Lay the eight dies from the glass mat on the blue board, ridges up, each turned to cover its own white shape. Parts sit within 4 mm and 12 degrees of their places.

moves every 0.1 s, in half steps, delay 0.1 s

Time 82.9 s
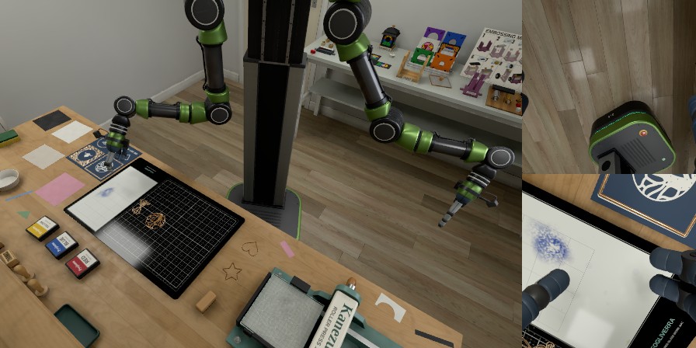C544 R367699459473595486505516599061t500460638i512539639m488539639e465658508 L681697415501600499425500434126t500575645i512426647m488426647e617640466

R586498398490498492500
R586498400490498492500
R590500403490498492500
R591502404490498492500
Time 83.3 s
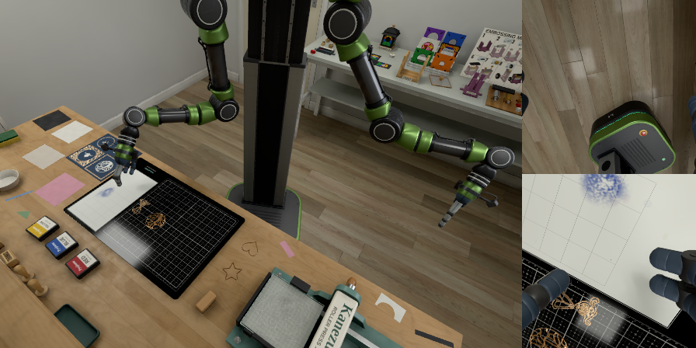C544 R383698440477595481505521598061t500460638i512539639m488539639e469657513 L681697415501600499425500434126t500575645i512426647m488426647e617640466

R593504405494498487500
R593506405501498482500
R593508405513498476500
R591510409523498474500
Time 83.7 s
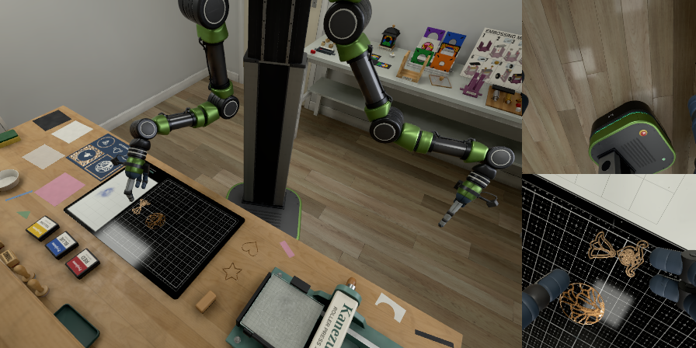C544 R397699426484597480505521598061t500460638i512539639m488539639e468657516 L681697416501600499425500434126t500575645i512426647m488426647e617640466

R581512417531500475500
R571512433530500478500
R547508457522500486500
hold
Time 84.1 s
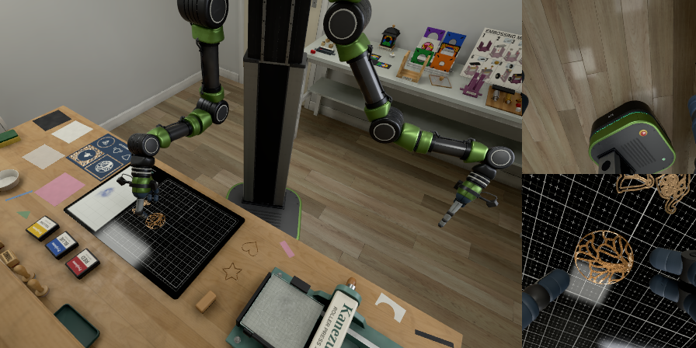C544 R412702412498600497507503600061t500460638i512539639m488539639e458658506 L681697415501600499425500434126t500575645i512426647m488426647e617640466

hold
hold
hold
hold
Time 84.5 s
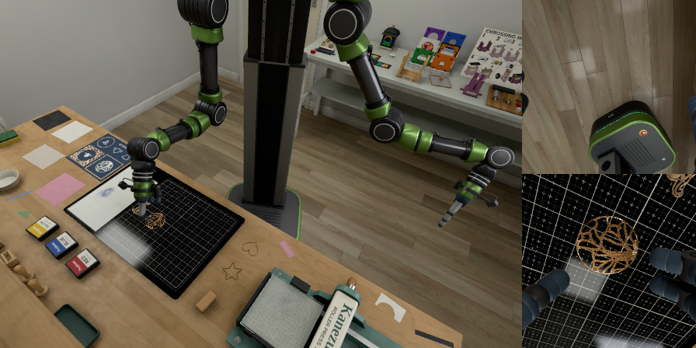C544 R413702411500600500507500600061t500460638i512539639m488539639e456658503 L681697416501600499425500434126t500575645i512426647m488426647e617640466

hold
R498524501
R499546503
R499558503
R499556503
